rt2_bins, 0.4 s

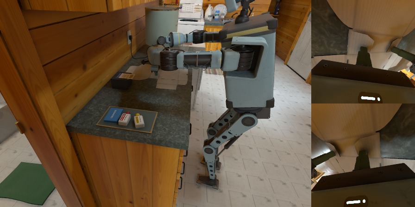R 604 -131 24, -10 41 -91, 20 -88 -42, 0. L 569 11 25, 10 -41 -91, 21 -88 42, 0. Base. Camera 96 1127 564, 32 -76 -56, -92 -40 1

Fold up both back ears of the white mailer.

0 131 113 150 128 128 128 255 125 143 150 128 128 128 255 128 128 128
